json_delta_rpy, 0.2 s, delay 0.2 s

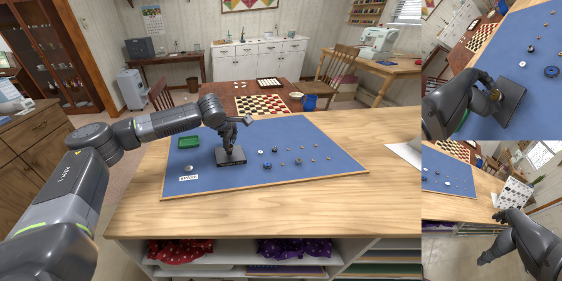R 428 -264 300, 0 0 -100, 100 0 0, 96, tips 15 -12 123, 21 106 124, 4 106 125, -13 107 122, -28 104 102. L 623 287 84, 0 0 -100, -99 -12 0, 38, tips 15 -20 124, 23 -74 125, 7 -73 125, -10 -40 66, -21 -39 59. Base. Head 31 29. Camera 160 53 492, 66 46 -60, 52 -85 -8

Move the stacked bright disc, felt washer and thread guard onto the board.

{"left": {"grip": 0.29, "index": {"index_x": 0.0, "index_y": -1.2, "index_z": 0.1}, "middle": {"middle_x": 0.0, "middle_y": 2.1, "middle_z": 0.0}}}
